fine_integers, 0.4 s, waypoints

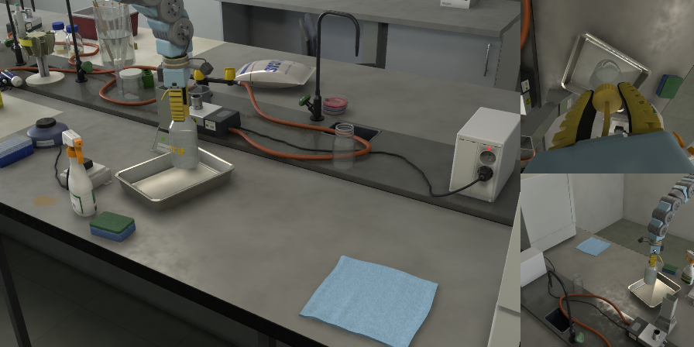R 760 133 1118, 0 0 -100, -77 -64 0, 37. Base. Camera -117 -1034 1727, 62 62 -48, 70 -71 -3
76026,13303,111849,28443,-13303,3,3656,0,0,0

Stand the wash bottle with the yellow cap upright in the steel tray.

75299,17552,106783,28482,-13289,13,2695,-4,-5,0
